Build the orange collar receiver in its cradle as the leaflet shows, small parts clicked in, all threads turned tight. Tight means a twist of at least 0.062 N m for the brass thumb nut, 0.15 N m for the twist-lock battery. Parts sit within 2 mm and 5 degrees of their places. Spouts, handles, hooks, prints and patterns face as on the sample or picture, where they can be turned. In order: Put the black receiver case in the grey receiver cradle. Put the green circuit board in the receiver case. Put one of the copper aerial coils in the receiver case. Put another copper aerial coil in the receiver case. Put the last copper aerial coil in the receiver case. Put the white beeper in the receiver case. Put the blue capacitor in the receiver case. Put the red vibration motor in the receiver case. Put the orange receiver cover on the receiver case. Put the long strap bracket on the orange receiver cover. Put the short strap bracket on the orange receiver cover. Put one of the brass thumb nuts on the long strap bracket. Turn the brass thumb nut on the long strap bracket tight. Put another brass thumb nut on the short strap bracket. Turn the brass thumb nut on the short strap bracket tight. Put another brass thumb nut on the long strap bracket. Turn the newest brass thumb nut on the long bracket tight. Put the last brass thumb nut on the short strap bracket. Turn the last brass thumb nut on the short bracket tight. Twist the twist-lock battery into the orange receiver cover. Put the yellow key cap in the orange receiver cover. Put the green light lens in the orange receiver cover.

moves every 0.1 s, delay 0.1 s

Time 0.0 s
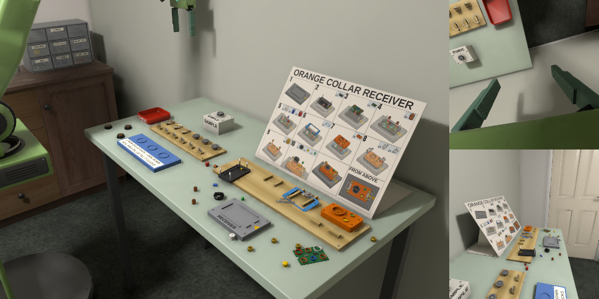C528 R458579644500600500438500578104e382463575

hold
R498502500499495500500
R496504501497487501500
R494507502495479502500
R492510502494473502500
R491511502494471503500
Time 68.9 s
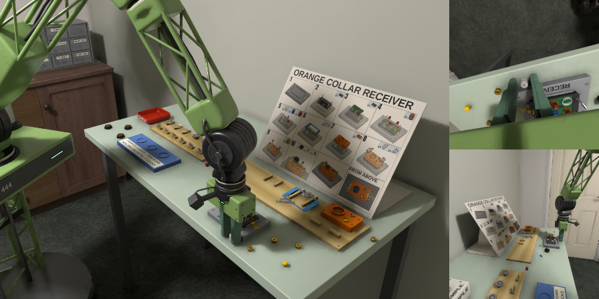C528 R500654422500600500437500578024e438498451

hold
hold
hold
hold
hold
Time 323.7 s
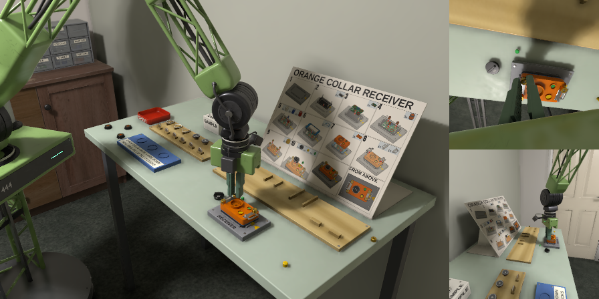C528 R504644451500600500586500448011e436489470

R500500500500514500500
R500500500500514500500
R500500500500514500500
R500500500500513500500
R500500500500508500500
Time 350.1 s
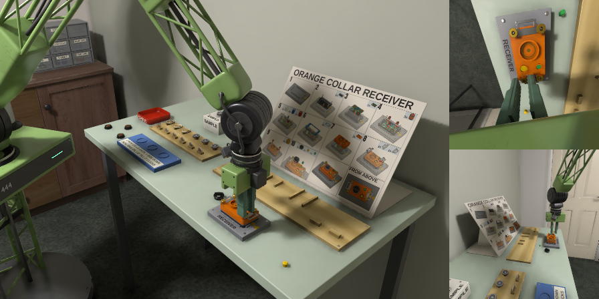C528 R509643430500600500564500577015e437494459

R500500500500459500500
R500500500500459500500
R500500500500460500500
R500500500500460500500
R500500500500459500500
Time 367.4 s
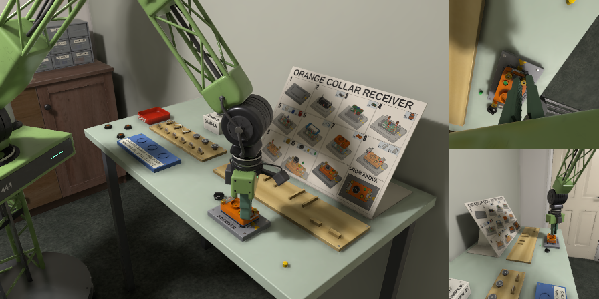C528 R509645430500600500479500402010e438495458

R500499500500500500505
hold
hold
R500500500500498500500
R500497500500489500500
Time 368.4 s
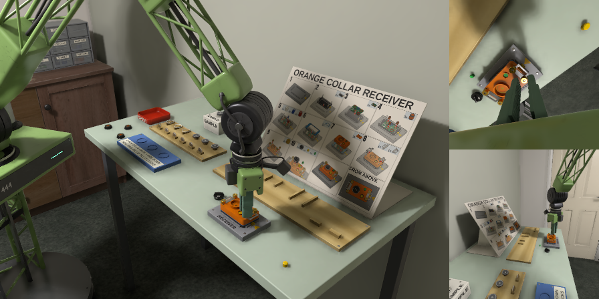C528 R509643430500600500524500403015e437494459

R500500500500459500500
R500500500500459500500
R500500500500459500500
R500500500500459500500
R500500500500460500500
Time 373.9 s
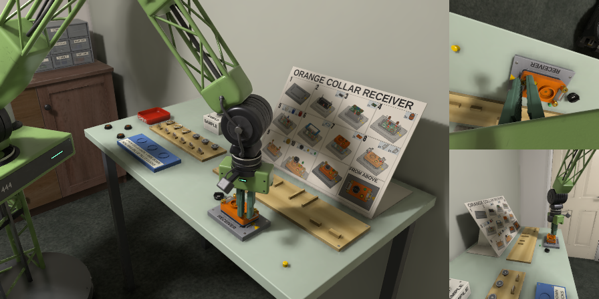C528 R509645431500600500409500542010e438495458

R500500500500529500500
R500500500500519500500
R501500500500515500500
R501500500500514500500
R500500500500514500500
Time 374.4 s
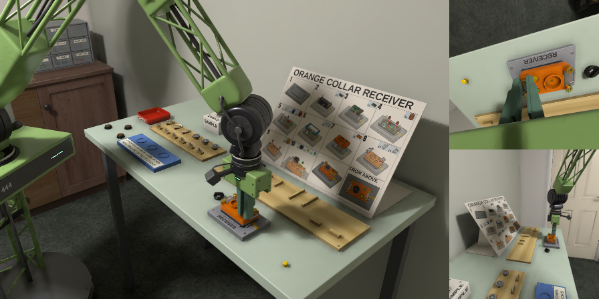C528 R509645431500600500439500579010e438495458

R500500500500514500500
R500500500500514500500
R501500500500514500500
R500500500500513500500
R500500500500514500500
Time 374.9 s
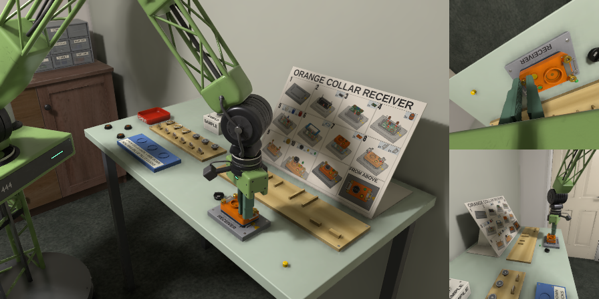C528 R509645431500600500460500592010e438495458

R500500500500514500500
R500500500500514500500
R500500500500514500500
R500500500500514500500
R500500500500514500500
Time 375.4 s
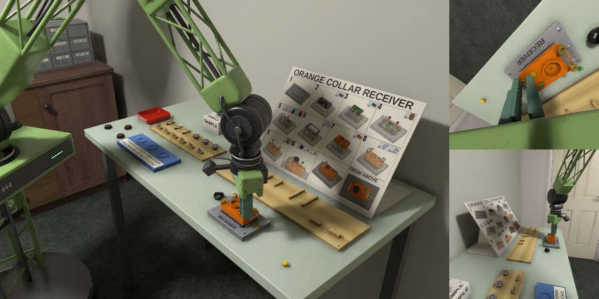C528 R509645431500600500484500599010e438495459

R500500500500514500500
R500500500500514500500
R500500500500516500500
R500500500500525500500
R500500500500534500500
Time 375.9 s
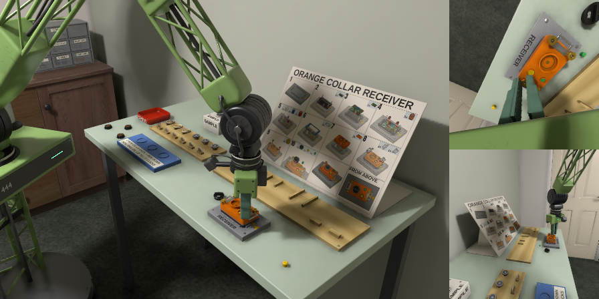C528 R509645431500600500510500600010e438494459

R500500500500538500500
R500500500500540500500
R500500500501541500500
R500500500500539500500
R500500500500529500500
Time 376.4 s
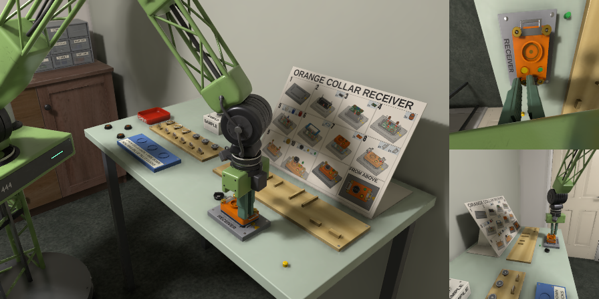C528 R509645431500600500570500571011e438495458

R500500500500519500500
R500500500500515500500
R500500500500514500500
R500500500500513500500
R500500500500515500500
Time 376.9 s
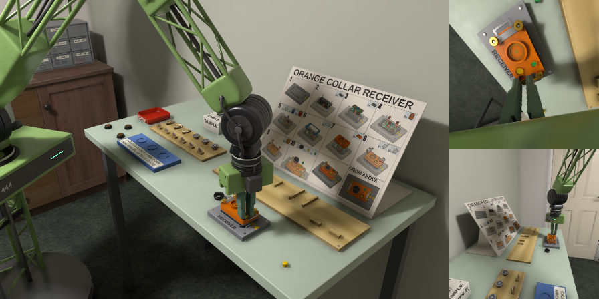C528 R509645431500600500592500539010e438495459

R500500500500525500500
R500500500500533500500
R500500500500529500500
R500500500500520500500
R500500500500515500500
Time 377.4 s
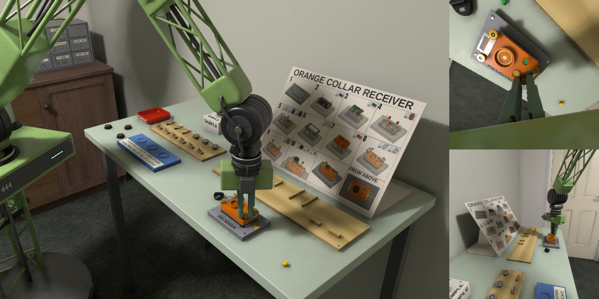C528 R509645431500600500600500497010e438495458

R500500500500513500500
R500500500500513500500
R500500500500515500500
R500500500500524500500
R500500500500534500500
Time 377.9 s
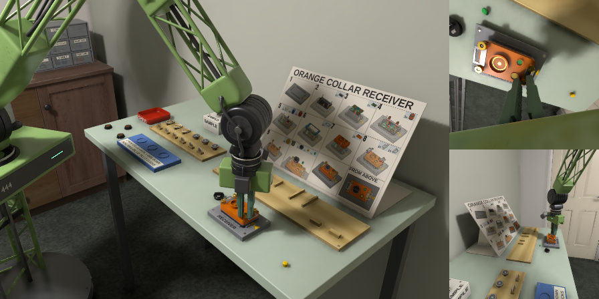C528 R509645431500600500596500471010e438495458

R500500500500539500500
R500500500500539500500
R500500500500530500500
R500500500500520500500
R500500500500515500500
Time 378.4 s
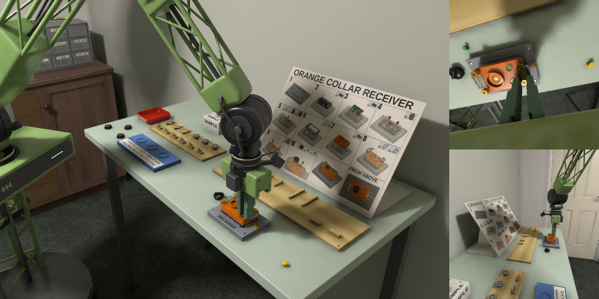C528 R509645431500600500561500421010e438495458

R500500500500514500500
R500500500500513500500
R500500500500515500500
R500500500500524500500
R500500500500532500500
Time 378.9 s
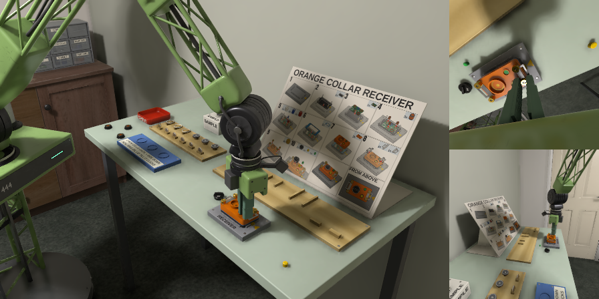C528 R509645431500600500538500408010e438495458

R500500500500523500500
hold
hold
hold
R500500500500501500510
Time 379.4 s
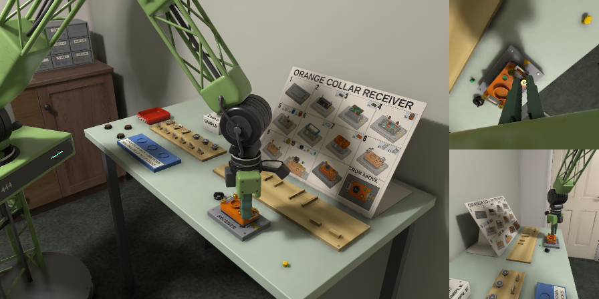C528 R509645431500600500509500400010e438495458

R500500500500501500505
hold
hold
hold
hold
R500496500
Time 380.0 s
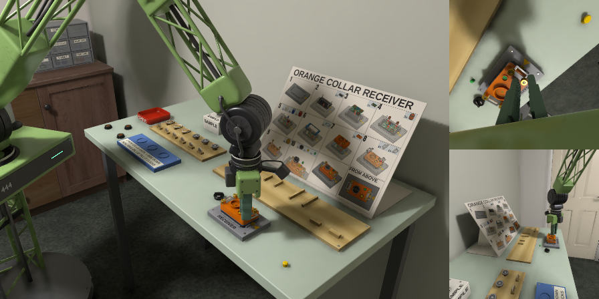C528 R509645431500600500508500400015e438495458

R501491500500498500500
R502490501500487500500
R503492502500474501500
R504495503500466500500
R504497504500463500500
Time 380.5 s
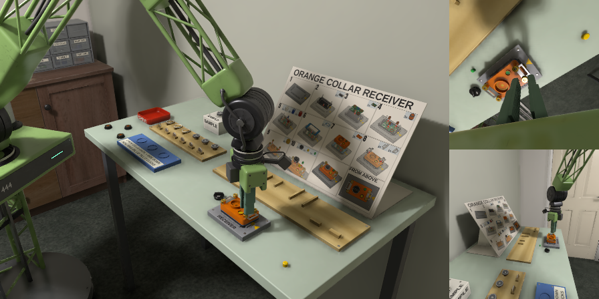C528 R510641431500600500534500406015e436493459

R504499504500461500500
R505500504500461500500
R504500503500461500500
R504500503500461500500
R505501503500461500500
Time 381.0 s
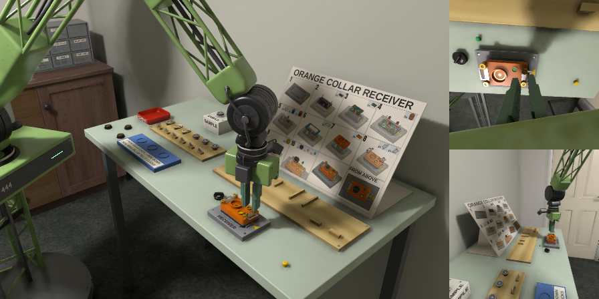C528 R512640433500600500588500452015e437493461

R505502504500462500500
R504504504500464500500
R503506503500469500500
R502508501500482500500
R501509501500494500500
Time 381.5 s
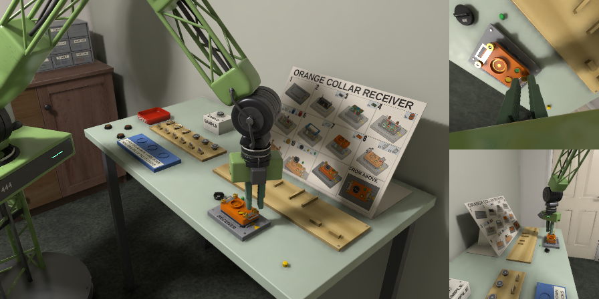C528 R515642435500600500599500513015e439495462

R500506500500499500500
hold
R500500500
hold
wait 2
R500500500500500500484
